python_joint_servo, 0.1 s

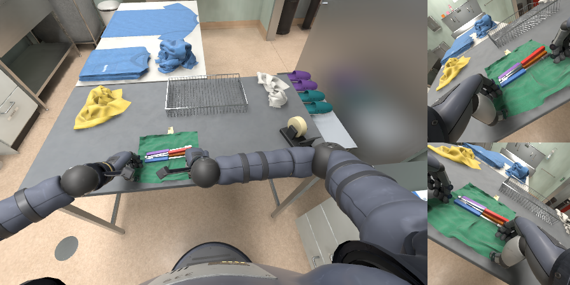R joints 52 20 -90 113 12 -84 95, 432 47 857, 4 18 -98, 100 5 5, 35, tips 15 22 124, 21 72 125, 3 72 125, -12 72 122, -28 75 109. L joints 21 66 -53 125 23 -50 67, 440 233 857, 4 -18 -98, -100 5 -5, 35, tips 15 -22 124, 21 -72 125, 4 -72 125, -13 -72 122, -27 -74 109. Torso joints 737. Base. Head -6 54. Camera 123 -7 1438, 58 -6 -81, -10 -99 0
right.servo_j([0.906, 0.346, -1.573, 1.979, 0.202, -1.458, 1.650])
right.gripper.move(0.035)
right.move_thumb(0.015, 0.022, 0.124)
right.move_index(0.021, 0.072, 0.125)
right.move_middle(0.003, 0.072, 0.125)
right.move_ring(-0.012, 0.072, 0.122)
right.move_little(-0.028, 0.075, 0.109)
left.servo_j([0.364, 1.159, -0.926, 2.185, 0.396, -0.880, 1.175])
left.gripper.move(0.035)
left.move_thumb(0.015, -0.022, 0.124)
left.move_index(0.021, -0.072, 0.125)
left.move_middle(0.004, -0.072, 0.125)
left.move_ring(-0.013, -0.072, 0.122)
left.move_little(-0.027, -0.074, 0.109)
torso.move(0.737)
base.move(0.000, 0.000, 0.000)
head.move(-0.102, 0.948)

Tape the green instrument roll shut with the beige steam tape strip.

right.servo_j([0.901, 0.342, -1.575, 1.967, 0.197, -1.451, 1.650])
right.move_thumb(0.015, 0.021, 0.124)
right.move_ring(-0.012, 0.073, 0.122)
right.move_little(-0.028, 0.074, 0.109)
left.servo_j([0.356, 1.157, -0.925, 2.186, 0.375, -0.881, 1.182])
left.move_middle(0.004, -0.071, 0.125)
head.move(-0.105, 0.947)
